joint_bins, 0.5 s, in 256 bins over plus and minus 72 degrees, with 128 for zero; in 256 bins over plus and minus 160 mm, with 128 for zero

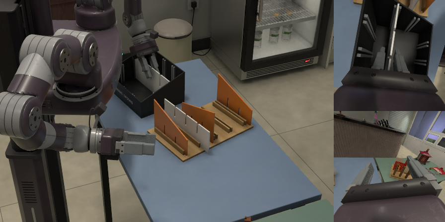R joints 104 66 31 133 -96 -77 105, 255 -298 296, 100 -1 -7, 2 -91 41, 94. L joints 75 70 14 101 57 33 -7, 220 393 88, 34 -48 -81, -81 -58 0, 26. Torso joints 881. Base. Camera 336 -1413 1187, -3 82 -58, 100 3 0

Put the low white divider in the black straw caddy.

128 128 128 128 128 128 128 255 125 107 130 146 130 129 130 71 128 128 128 128
